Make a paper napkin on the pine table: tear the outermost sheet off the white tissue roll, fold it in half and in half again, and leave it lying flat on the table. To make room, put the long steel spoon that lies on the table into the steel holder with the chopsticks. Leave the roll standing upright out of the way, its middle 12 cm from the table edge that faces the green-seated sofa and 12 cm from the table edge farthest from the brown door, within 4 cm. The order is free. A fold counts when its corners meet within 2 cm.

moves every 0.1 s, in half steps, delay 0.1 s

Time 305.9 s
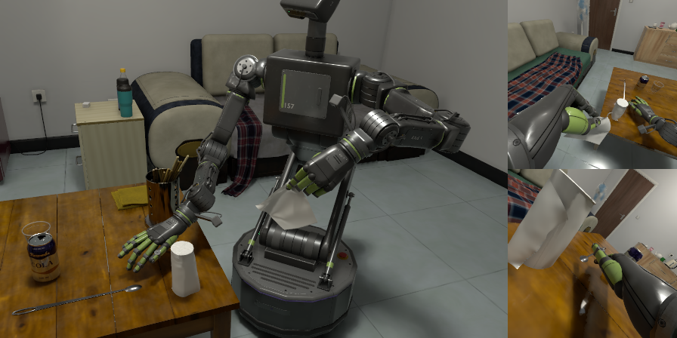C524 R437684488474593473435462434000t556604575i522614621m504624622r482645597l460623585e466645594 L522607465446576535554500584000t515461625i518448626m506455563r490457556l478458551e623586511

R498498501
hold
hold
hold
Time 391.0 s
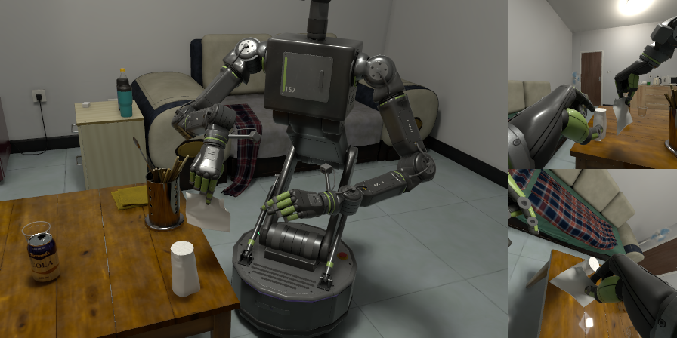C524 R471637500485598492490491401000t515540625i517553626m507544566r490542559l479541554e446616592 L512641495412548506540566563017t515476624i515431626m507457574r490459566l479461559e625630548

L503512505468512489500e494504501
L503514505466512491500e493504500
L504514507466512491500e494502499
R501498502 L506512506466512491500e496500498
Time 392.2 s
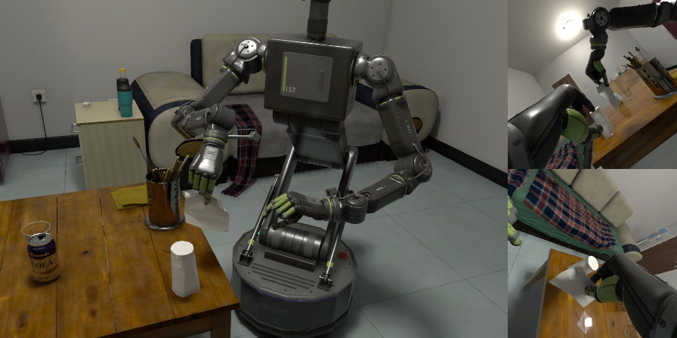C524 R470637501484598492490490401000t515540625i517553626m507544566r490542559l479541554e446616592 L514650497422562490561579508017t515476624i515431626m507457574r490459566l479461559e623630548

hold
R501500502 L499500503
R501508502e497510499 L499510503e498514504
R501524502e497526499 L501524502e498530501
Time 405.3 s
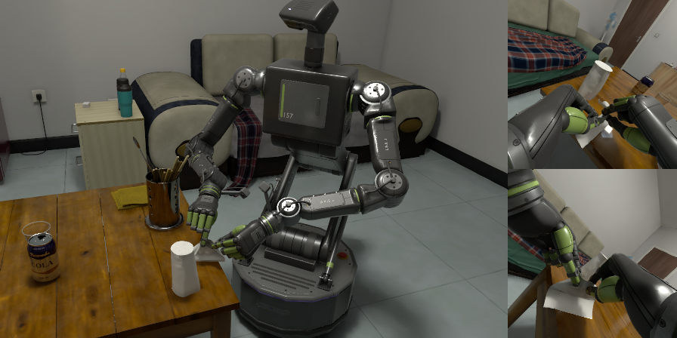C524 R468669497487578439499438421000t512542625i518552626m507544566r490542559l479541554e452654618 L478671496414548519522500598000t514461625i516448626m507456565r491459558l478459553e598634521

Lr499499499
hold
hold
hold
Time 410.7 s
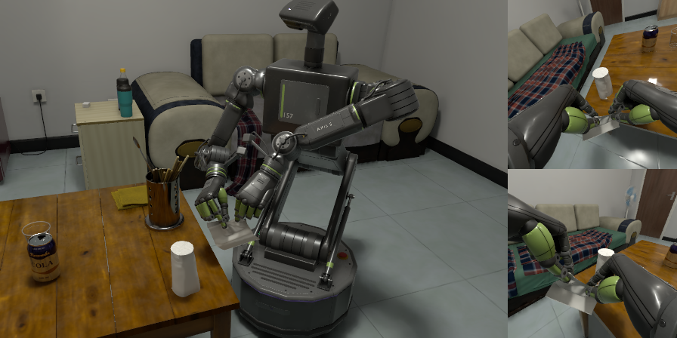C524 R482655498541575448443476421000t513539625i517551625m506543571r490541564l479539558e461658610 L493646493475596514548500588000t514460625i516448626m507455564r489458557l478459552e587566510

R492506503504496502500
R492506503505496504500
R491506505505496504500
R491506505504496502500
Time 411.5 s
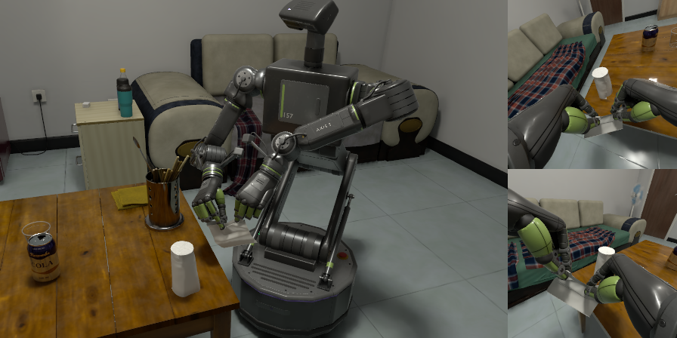C524 R480656499542577452447478418000t515539625i517551626m506543572r490541564l479539558e458656610 L493647494475596513548500588000t514460625i516448626m507455564r489458557l478459552e586567510

Rm500500501
hold
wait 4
Rt500504499i500499500r500500501
Rt500498499i499505500m500500501l500500501
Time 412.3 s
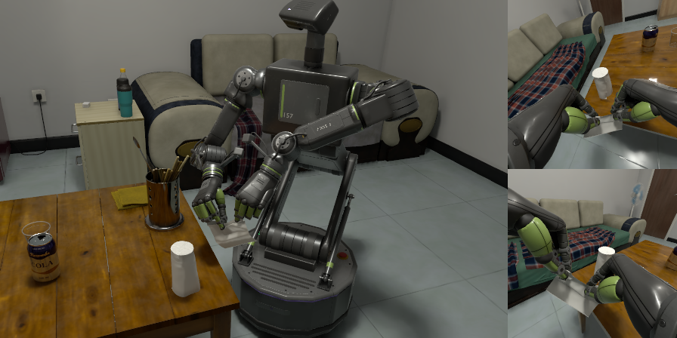C524 R480656499542577452447478418000t515539625i517551626m506543572r490541564l479539558e458656610 L493647494475596514548500588000t514460625i516448626m507455564r489458557l478459552e586567510

Rt500492499i498512500m500500502r500500502
Rt500491499l500500501
Ri499509500l500500501
hold
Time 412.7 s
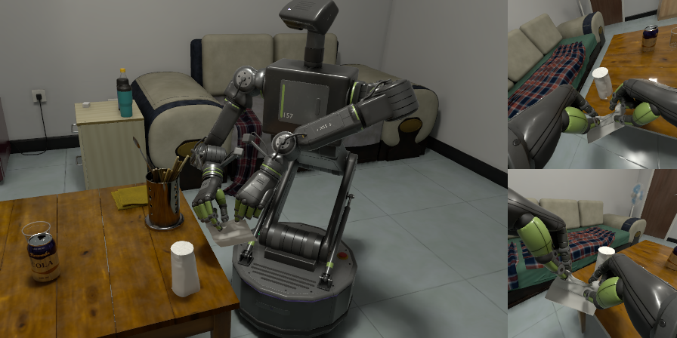C524 R480656499542577452447478418006t515532624i515562626m506543574r490541566l479539559e458656610 L493646494475596514548500588000t514460625i516448626m507455564r490458557l478459552e586567510

hold
hold
hold
hold
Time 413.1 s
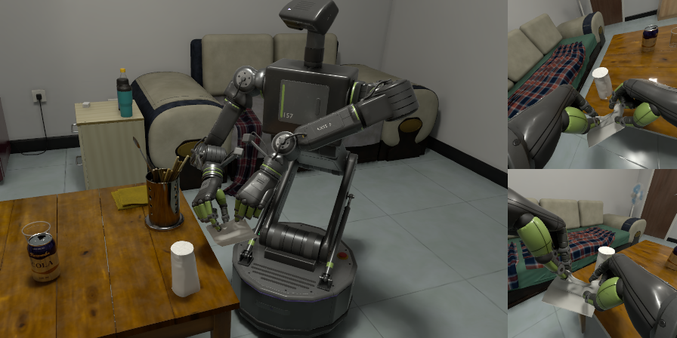C524 R480656499542577452447478418009t515530624i515564626m506543574r490541566l479539560e458656610 L493646494475596514548500588000t514460625i516448626m507455564r489458557l478459552e586567510

hold
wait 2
R498494501498500501500 L503498501
R498488501497500502500 L504500500
R494478501493500504500 L507502496
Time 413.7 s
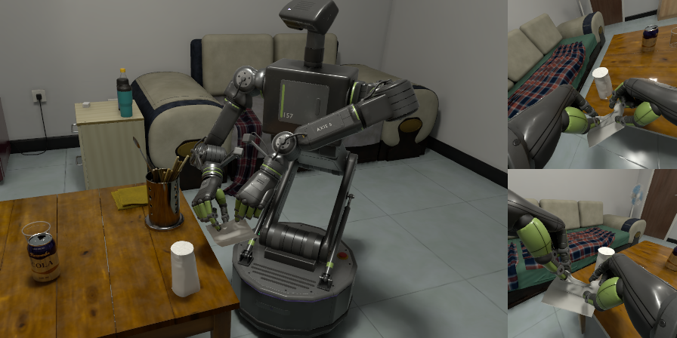C524 R480655499541577451447477418009t515530624i515564626m506543574r490541566l479539560e458656610 L493646493475596513548500588000t514460625i516448626m507455564r489458557l478459552e587567510

R492470503490500506500 L509504495
R494468506489500509500 L510504494
R497474511492502514500 L510502496
R501482516499504522500 L508500497
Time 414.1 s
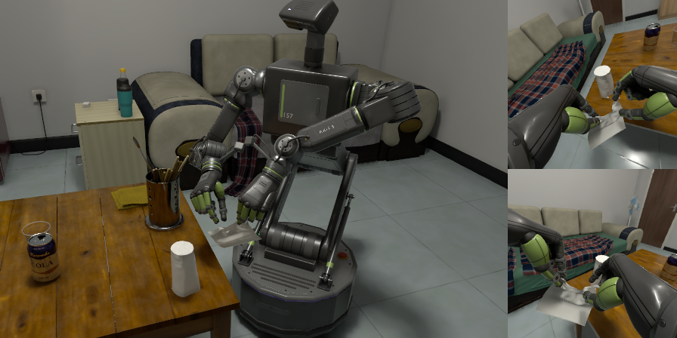C524 R479649499537576446448469420009t515530624i515564626m506543574r490541566l479539560e457655611 L495648492475596514548500588000t514460625i516448626m507455564r489458557l478459552e588567510

R506490522507504526500 L504500500
R512494523510504531500
R513498525511504533500 L500498500
R512500528514506534500
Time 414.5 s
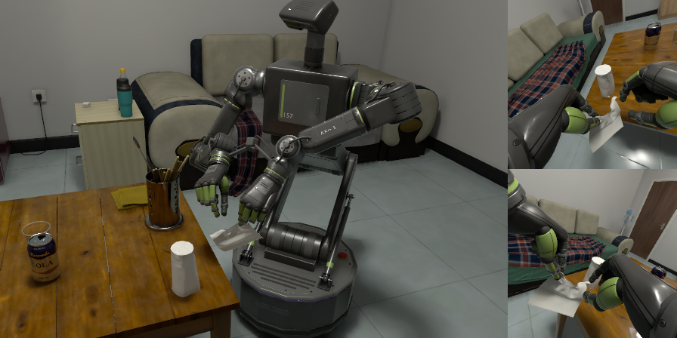C524 R479648504518584449453462420009t515530624i515564626m506543574r490541566l479539560e457655610 L496648492475596514548500588000t514460625i516448626m507455564r489458557l478459552e589568509

R512500528514506534500
R514500527514506534500
R514500527513506532500
R512500528513506532500
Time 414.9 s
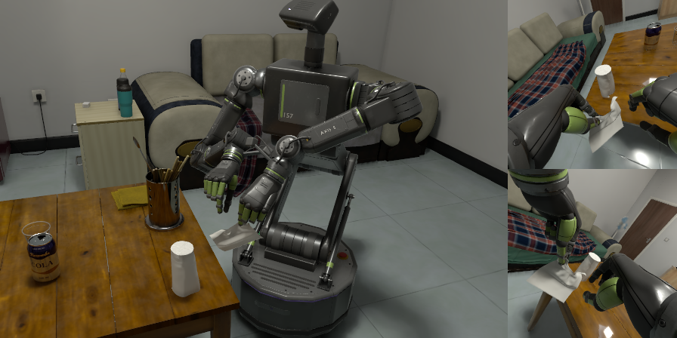C524 R481649510494591458460459418009t515530624i515564626m506543574r490541566l479539560e458655606 L496648492475596514548500588000t514460625i516448626m507455564r489458557l478459552e589568509

R512502528514506534500e504494476
R514502527514506534500 L501498502
R512502528513506532500 L501498502501500502500
R511506529513504529500 L499500503503498508500
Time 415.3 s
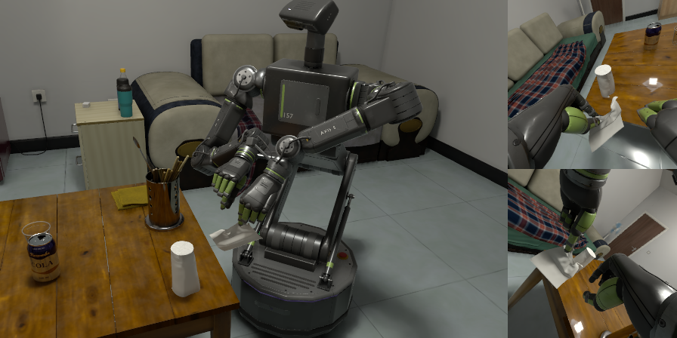C524 R483650516469590468466458416009t515530624i515564626m506543574r490541566l479539560e460654601 L496648492475596514548500588000t514460625i516448626m507455564r489458557l478459552e589568509

R507508531513504525500 L499502506505496516500
R498520534511502514500 L497504507509496523500
R488532541512498500500 L494506506511494526500
R477544547509496485500 L492506510512492530500e537554491
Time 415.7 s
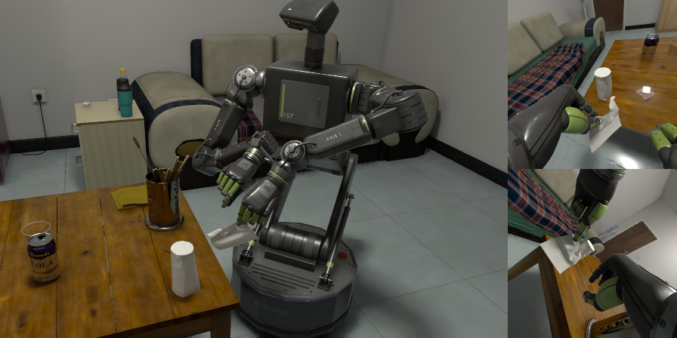C524 R483653524456587477470461413009t515530624i515564626m506543574r490541566l479539560e461655601 L494649493462591518546502589000t514460625i516448626m507455564r489458557l478459552e593573508

R469554552508494474500 L492506510513492532500
R465558554506494468500e447490601 L490508511512492530500
R466558552507494465500 L487510510512492528500
R468552548506494468500 L484514512514494522500
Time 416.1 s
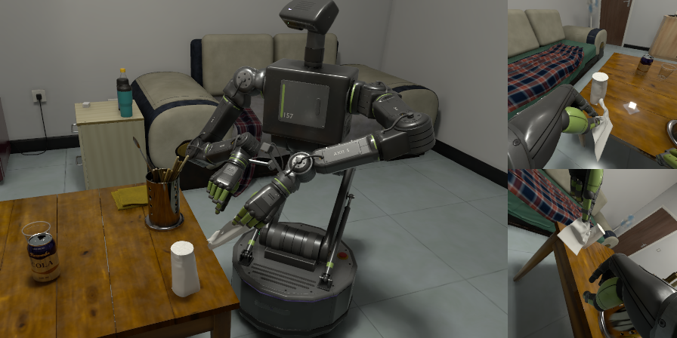C524 R476666535475595481468473409009t515530624i515564626m506543574r490541566l479539560e453655619 L491651495442578523539503592000t514460625i516448626m507455564r489458557l478459552e600586507

R474544542505494474500 L478516514512494516500
R481532530503496482500 L468520517511494507500
R487520517503498489500 L462522521513496502500
R494510509 L460522523512496500500e453510501
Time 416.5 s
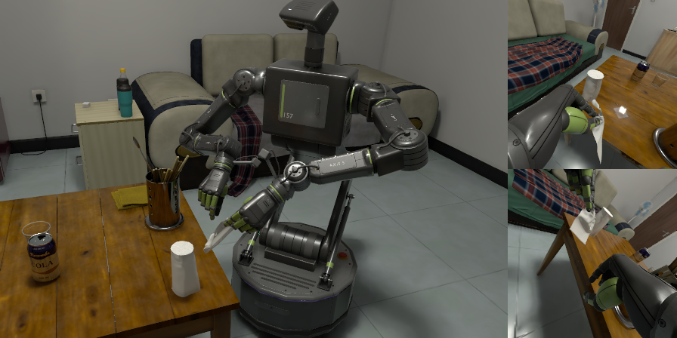C524 R472675543493598483467482407009t515530624i515564626m506543574r490541566l479539560e444649637 L485655499434570527535497594000t514460625i516448626m507455564r489458557l478459552e600598507

L462522521511496498500e454510502
L465520519511496498500e455512504
L470518516511498498500e465512505
L480512513506498499500e474510504
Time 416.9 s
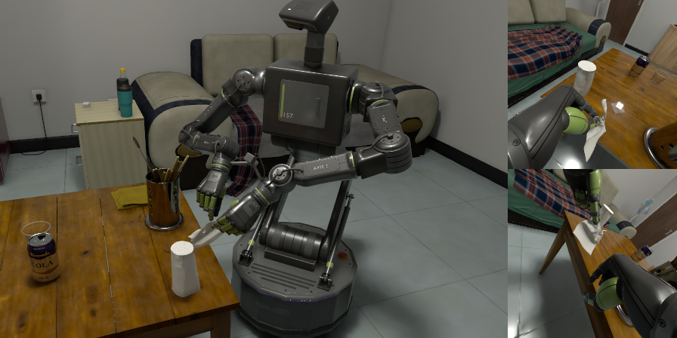C524 R471676544494598484467483407009t515530624i515564626m506543574r490541566l479539560e443647639 L477660503434568531533489594000t514461625i516448626m507455564r489458557l478459552e590601508

L488506507
L496502505502500499500
L501498502
hold
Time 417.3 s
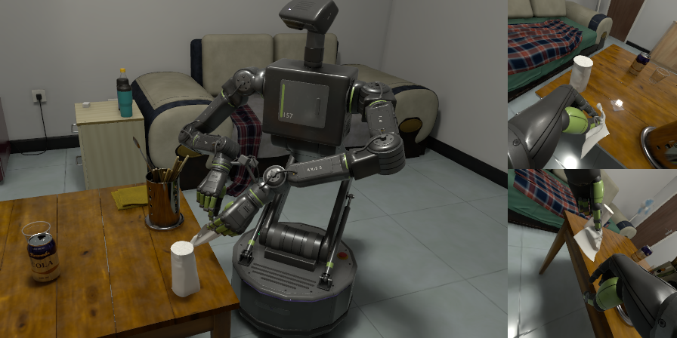C524 R472676544494598484467483407009t515530624i515564626m506543574r490541566l479539560e443647639 L474661505434568533532486594000t514460625i516448626m507455564r489458557l478459552e586602508

hold
hold
hold
hold
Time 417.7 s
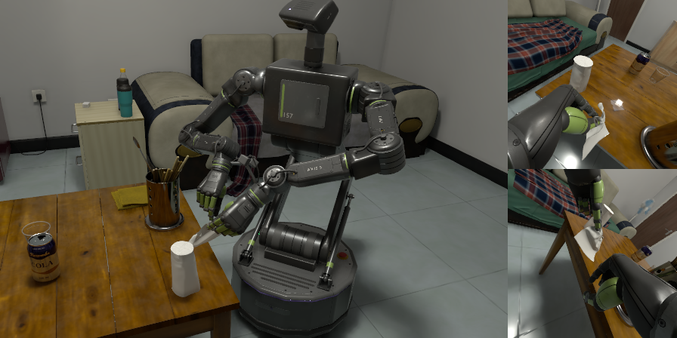C524 R472676544494598484467483407009t515530624i515564626m506543574r490541566l479539560e443647639 L474661505434568533532486594000t514460625i516448626m507455564r489458557l478459552e586602508

hold
hold
hold
hold
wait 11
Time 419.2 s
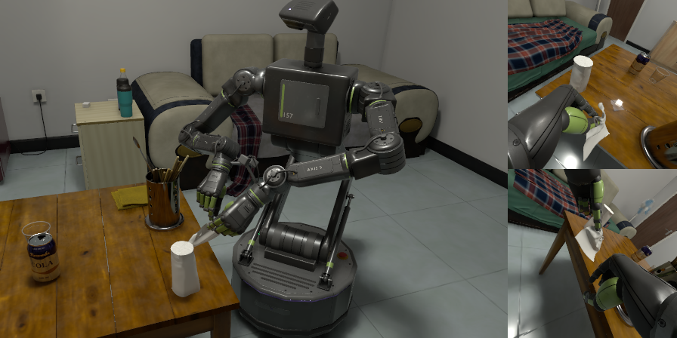C524 R472676544494598484467483407009t515530624i515564626m506543574r490541566l479539560e443647639 L474661505434568533532486594000t514460625i516448626m507455564r489458557l478459552e586602508

hold
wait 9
L498494501
L493490504
L486484508
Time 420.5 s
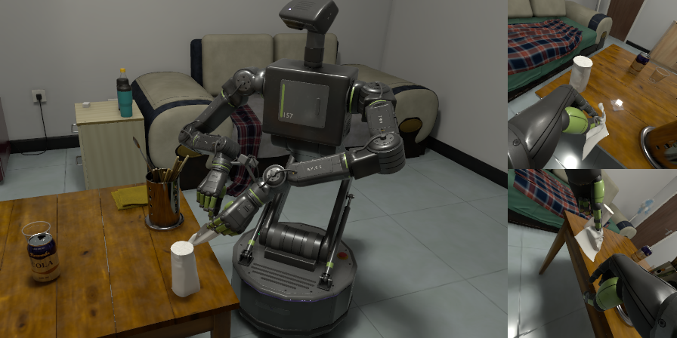C524 R472676544494598484467483407009t515530624i515564626m506543574r490541566l479539560e443647639 L474661505434568533532486594000t514460625i516448626m507455564r489458557l478459552e586601508

L481480512498498501500
L473482514
L470488516501500502500
L470498516
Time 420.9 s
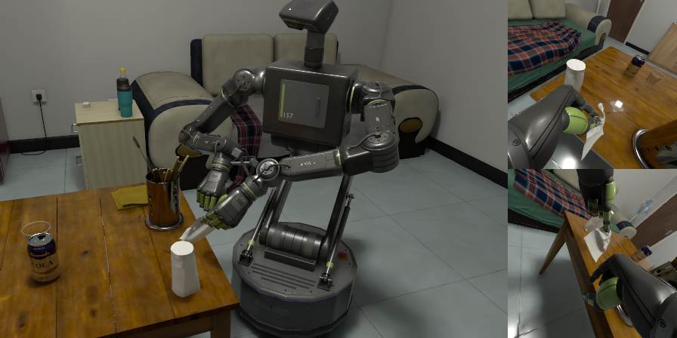C524 R472676544494598484467483407009t515530624i515564626m506543574r490541566l479539560e443647639 L468657507434568532532487594000t514460625i516448626m507455564r489458557l478459552e582601509

L472508512503500501500e469502507
L480516505506500499500
L489520497511500498500
L498522489513498499500
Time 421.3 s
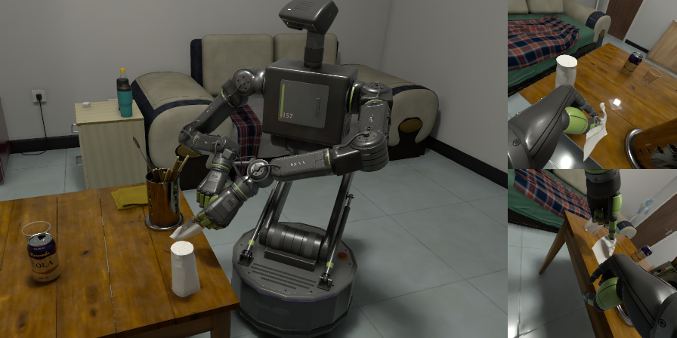C524 R471676544494598484467483407009t515530624i515564626m506543574r490541566l479539560e443648639 L463660509434567535532483593000t514460625i516448626m507455564r489458557l478459552e576601510

L506524482515498498500
L509524480516498499500
L510520478516498499500
L511520477515496498500
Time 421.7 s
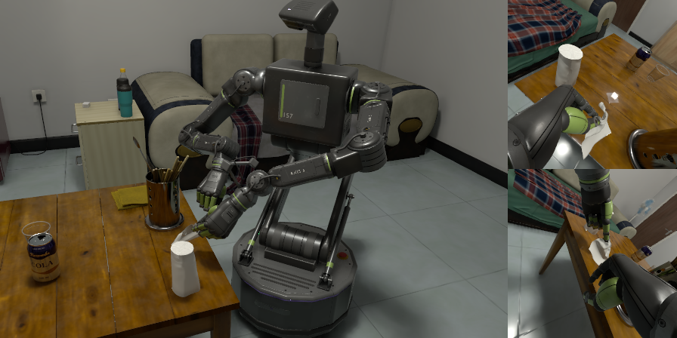C524 R472676544494598484467483407009t515530624i515564626m506543574r490541566l479539560e443648639 L464666506434563542530471591000t514461625i516448626m507455564r489458557l478459552e574602511

L511514477515496498500
L512516478515496498500
L511516477515496498500
L511516477513496499500
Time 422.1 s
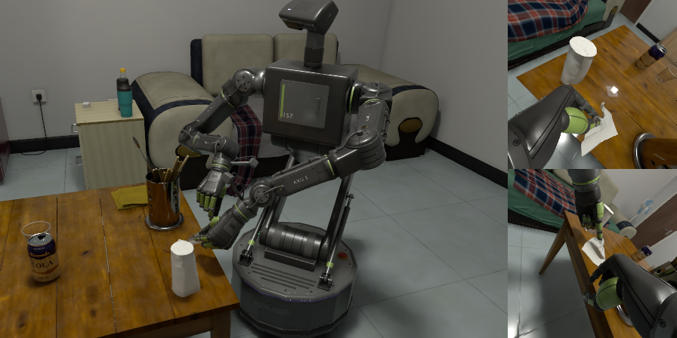C524 R472676544494598484467483407009t515530624i515564626m506543574r490541566l479539560e443647639 L466670501434559547527460588000t514460625i516448626m507455564r489458557l478459552e573600511

L511514477514496500500e504512502
L511512477513496499500e502518503
L512512478512496500500e507526503
L512510481512496500500
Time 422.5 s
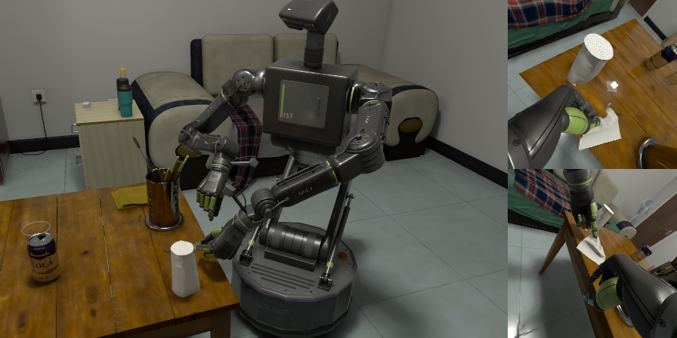C524 R471676544494598484467482407009t515530624i515564626m506543574r490541566l479539560e443648639 L468673496433554551524451584000t514460625i516448626m507455564r489458557l478459552e573603511

L511510484511498498500
L507504489507500500500
L506504494
hold
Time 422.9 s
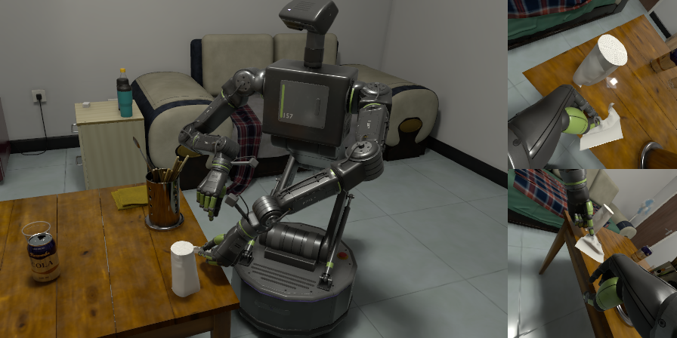C524 R472676544494598484467483407009t515530624i515564626m506543574r490541566l479539560e443648639 L469675493433551554523446581000t514460625i516448626m507455564r489458557l478459552e574609512

L502498499500498500500
hold
L501496502
hold
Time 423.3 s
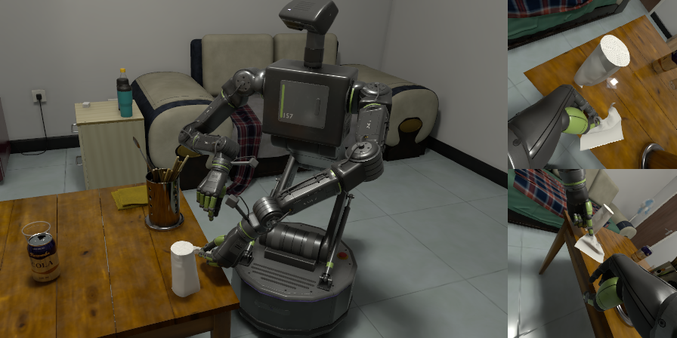C524 R471676544494598484467483407009t515530624i515564626m506543574r490541566l479539560e443648639 L470675493432551553522445581000t514460625i516448626m507455564r489458557l478459552e574609512

hold
L503498498
L504498495500502500500
L506498491
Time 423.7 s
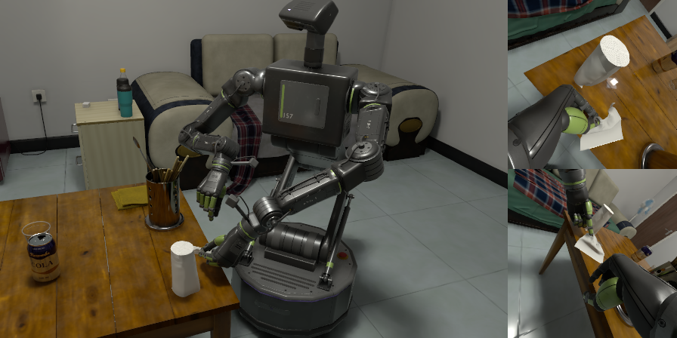C524 R471676544494598484467483407009t515530624i515564626m506543574r490541566l479539560e443648639 L470675492432551553522445581000t514460625i516448626m507455564r489458557l478459552e574609512

L509496488498502501500
L512496481498502501500
L512498478498502501500
L514498477497504499500
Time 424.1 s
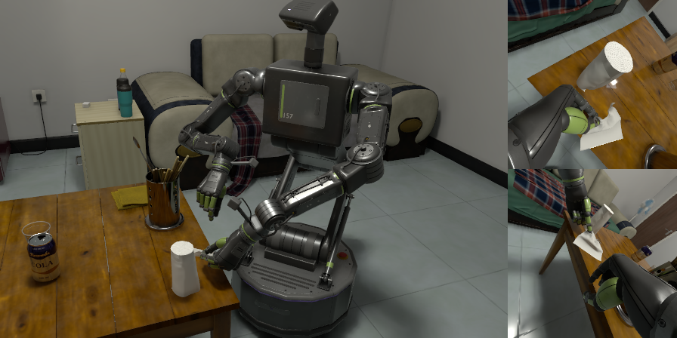C524 R472676544494598484467483407009t515530624i515564626m506543574r490541566l479539560e443648639 L471675489433551554524446581000t514460625i516448626m507455564r489458557l478459552e575611513

L514496477
L512496478498502501500
L513498480498502501500
L513498483
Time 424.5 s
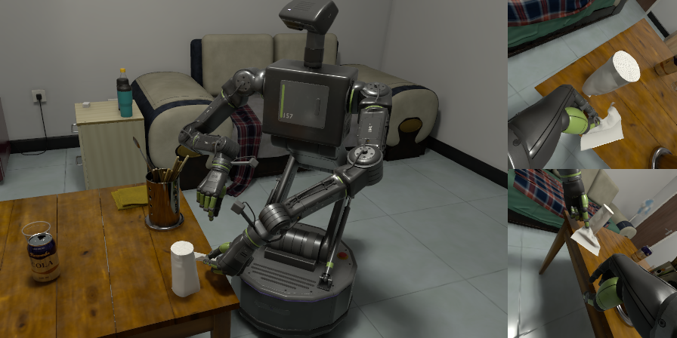C524 R472676544494598484467483407009t515530624i515564626m506543574r490541566l479539560e443648639 L474675484434552555526447581000t514460625i516448626m507455564r489458557l478459552e575613513

L511498484500502500500
L507498489
L504496495498502501500
L503496498
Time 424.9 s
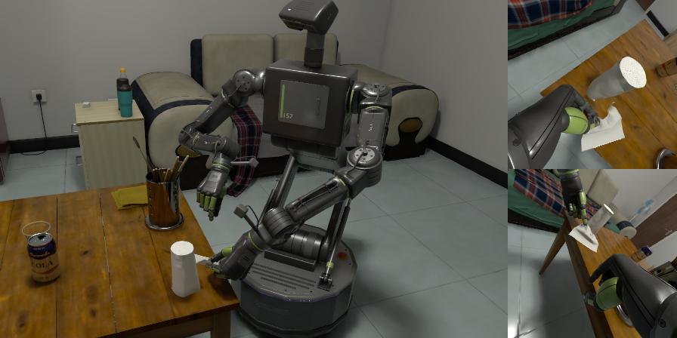C524 R472676544494598484467483407009t515530624i515564626m506543574r490541566l479539560e443648639 L476675481435552556527447581000t514460625i516448626m507455564r489458557l478459552e575614514

hold
hold
L501498502
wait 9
L504494502497500499500
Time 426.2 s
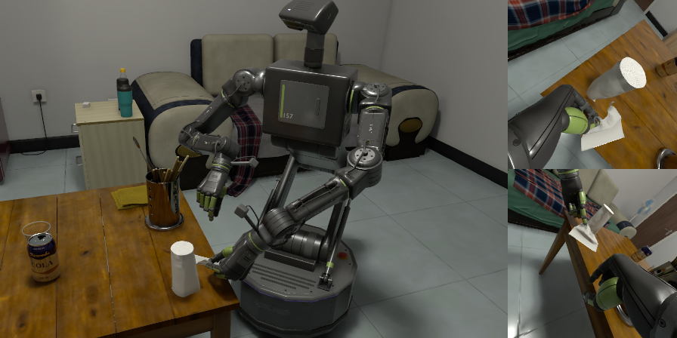C524 R472676544494598484467483407009t515530624i515564626m506543574r490541566l479539560e443648639 L476675481435552556528448581000t514460625i516448626m507455564r489458557l478459552e575614514

L510488505496502500500
L517478508491504501500
L522470512485506502500
R502494496 L527466516482508502500e547458480
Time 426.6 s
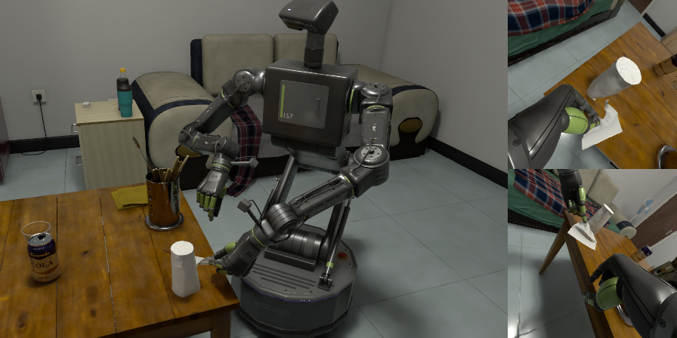C524 R472676544494598484467483407009t515530624i515564626m506543574r490541566l479539560e443648639 L478672482436555554529452583000t514460625i516448626m507455564r489458557l478459552e579612512

R503488493 L532464518480508503500
R505482485498498501500 L532464520477508505500
R505474478496496500500 L532466520474508504500
R505470474496496500500 L528470518473508505500
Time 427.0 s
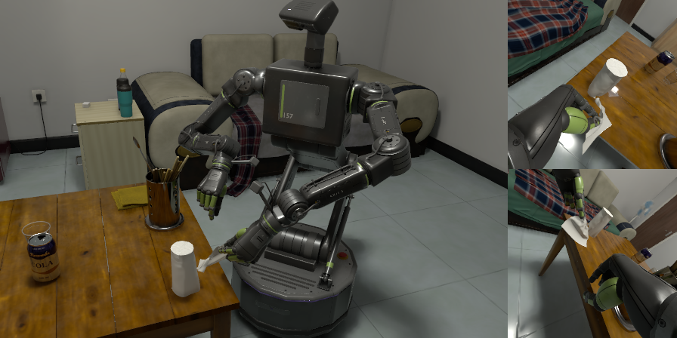C524 R472673541494598483468482407009t515530624i515564626m506543574r490541566l479539560e444648636 L485666485438562548535467588000t514460625i516448626m507455564r489458557l478459552e590602508

R506466472497496502500 L524476520474508507500
R507464470497496502500 L524480523474508507500
R508462467496496500500 L525478522470508509500
R508460464496496500500 L528476518467508511500
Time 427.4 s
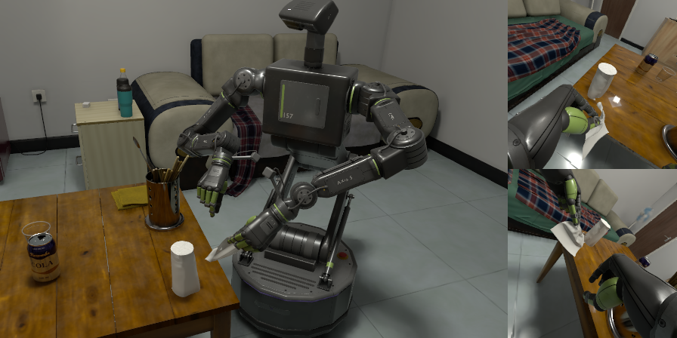C524 R473666534494598480471479407009t515530624i515564626m506543574r490541566l479539560e444649629 L490661489437568538541488590000t514460625i516448626m507455564r489458557l478459552e598597507

R507460465495496503500e499494456 L527476516466508509500
R508462467494496501500e498492459 L527478516466506509500
R506462468496496500500 L525478517466506509500
R507462465496496500500 L525480517468506508500
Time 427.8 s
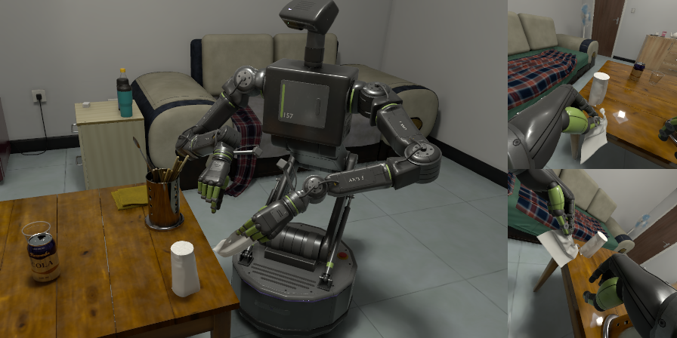C524 R474658526494597476474475407009t515530624i515564626m506543574r490541566l479539560e444648619 L496656492434571524546514588000t514460625i516448626m507455564r489458557l478459552e611608510

R507460465494496501500 L521482515472506508500
R507464470496496500500 L516488511480506505500
R505468474497496502500 L510492508489504505500
R503476479497496502500 L504494507495502503500
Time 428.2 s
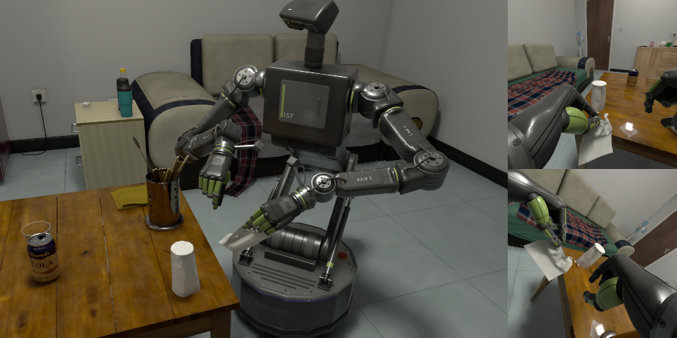C524 R476650519494596473477472407009t515530624i515564626m506543574r490541566l479539560e445647610 L500653494431571513549532581000t514460625i516448626m507455564r489458557l478459552e619615515

R503484486 L502496503
R501490494
hold
hold
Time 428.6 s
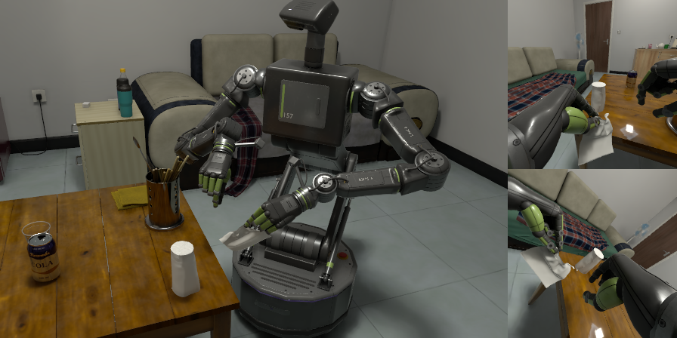C524 R476647516493596472479471407009t515530624i515564626m506543574r490541566l479539560e445646606 L500653495431571513549533581000t514460625i516448626m507455564r489458557l478459552e620616515

hold
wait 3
R500500500496498498500
R500504496491496496500
R501510490483496492500
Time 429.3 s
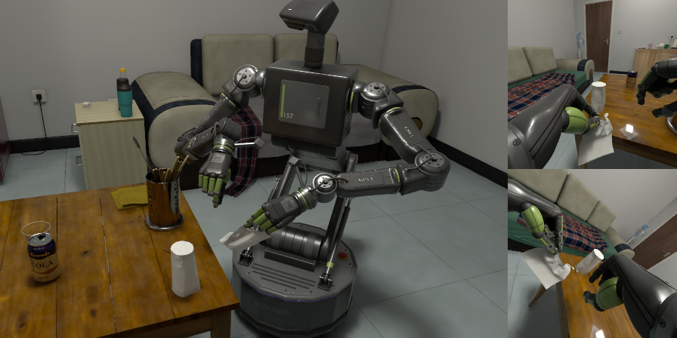C524 R476648515495595470479469407009t515530624i515564626m506543574r490541566l479539560e445646607 L500653495431571513549533581000t514460625i516448626m507455564r489458557l478459552e620616515

R502516487478494488500
R502520485473490486500
R501522483469490484500
R502524480469490484500
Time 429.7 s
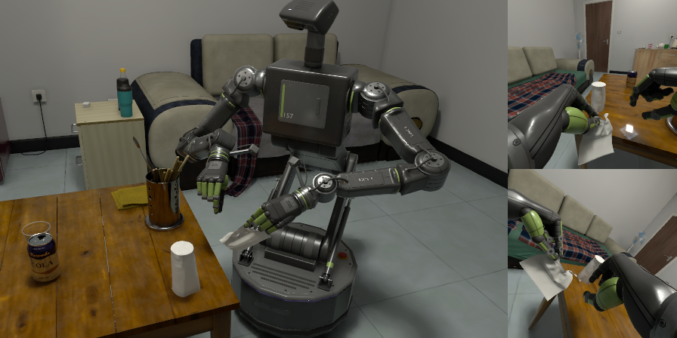C524 R477651511505588454481455413009t515530624i515565626m506543574r490541566l479539560e445649616 L500653495431571513549533581000t514460625i516448626m507455564r489458557l478459552e620616515

R501522478468490482500
R503522479468490482500
R502522480467490485500
R501522478471490487500
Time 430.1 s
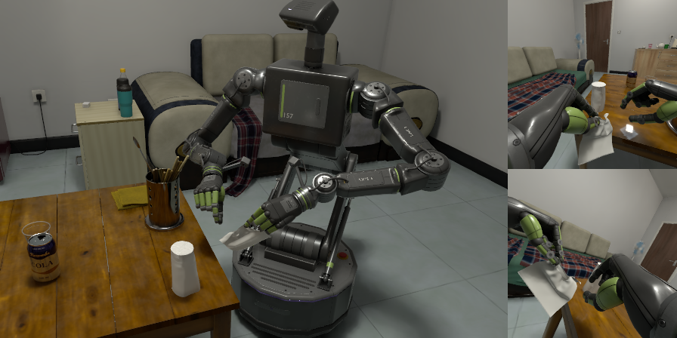C524 R478657506520574435481438424009t515530624i515565626m506543574r490541566l479539560e449653625 L500653495431571513549533581000t514460625i516448626m507455564r489458557l478459552e620616515

R500520477478494490500
R500516477486496492500
R499512479492498495500
R500508486
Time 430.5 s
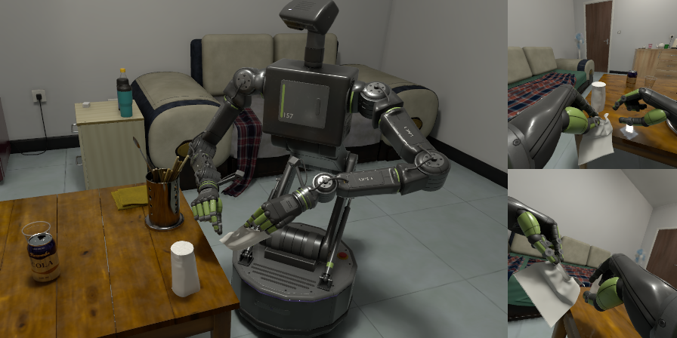C524 R478661500528562427480429432009t515530624i515565626m506543574r490541566l479539560e454656626 L500653495431571513549533581000t514460625i516448626m507455564r489458557l478459552e620616515

R501504490
R500500496
hold
hold
